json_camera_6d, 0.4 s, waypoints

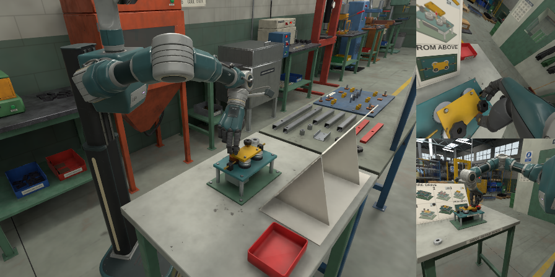R 91 29 856, 2 88 47, -33 45 -83, 37, tips 15 21 124, 24 73 125, 7 73 125, -10 40 66, -22 39 60. Base. Camera 566, -3 -89 -46
{"arm": {"position": [0.091, 0.029, 0.856], "rotation": [0.945, 0.139, -0.295, -0.326, 0.453, -0.830], "gripper": 0.037, "thumb": [0.015, 0.021, 0.124], "index": [0.024, 0.073, 0.125], "middle": [0.007, 0.073, 0.125], "ring": [-0.010, 0.040, 0.066], "little": [-0.022, 0.039, 0.060]}, "base": [0.000, 0.000, 0.000]}

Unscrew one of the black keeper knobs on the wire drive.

{"arm": {"position": [0.092, 0.027, 0.857], "rotation": [0.689, 0.332, -0.644, -0.724, 0.336, -0.602], "gripper": 0.037, "thumb": [0.015, 0.020, 0.124], "index": [0.024, 0.073, 0.125], "middle": [0.007, 0.073, 0.125], "ring": [-0.010, 0.040, 0.066], "little": [-0.021, 0.039, 0.060]}, "base": [0.000, 0.000, 0.000]}
